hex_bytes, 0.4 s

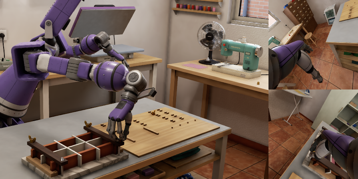R -19 557 1323, 7 99 -7, -65 -1 -76, 4, tips 13 34 124, 21 48 122, 4 59 126, -12 61 122. L -79 533 2286, 0 100 0, -100 0 -1, 96, tips 15 12 123, 21 -106 124, 4 -106 125, -13 -107 122. Base. Camera 654, 1 27 96, 100 -4 0

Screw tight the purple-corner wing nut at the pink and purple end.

8017E87FA7FA806615ED37BB7258418018118047FE85981D7FE84E818800800800800800800000800800800800800800800800800800800800800800800
